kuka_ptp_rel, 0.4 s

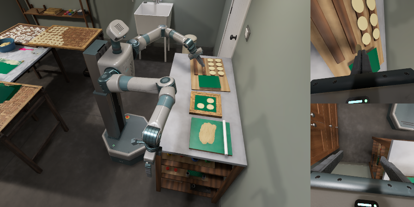R joints 104 4 88 90 76 91 86, 496 -636 1050, 0 0 -100, 0 100 0, 128. L joints 82 72 -83 111 61 -61 -44, 679 452 970, 63 0 -78, 78 0 63, 2. Torso joints 675. Base. Camera 637 -1054 1971, -19 66 -72, 96 26 -1

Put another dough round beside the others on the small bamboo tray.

L: PTP_REL {A1 1.33, A2 -9.18, A3 -1.70, A4 2.58, A5 -4.48, A6 -3.65, A7 7.99}
L: GRIP(3.8)
